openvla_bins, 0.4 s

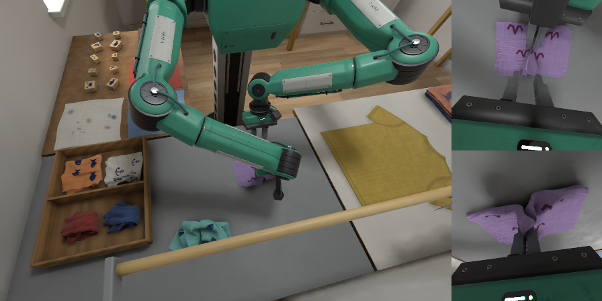R 136 62 778, -13 13 98, -97 18 -15, 3. L 122 -30 776, 7 82 56, -97 19 -16, 26. Base. Camera 719, 3 -52 -85

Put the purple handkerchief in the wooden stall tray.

129 117 110 128 128 128 13 137 106 125 128 128 128 61 128 128 128
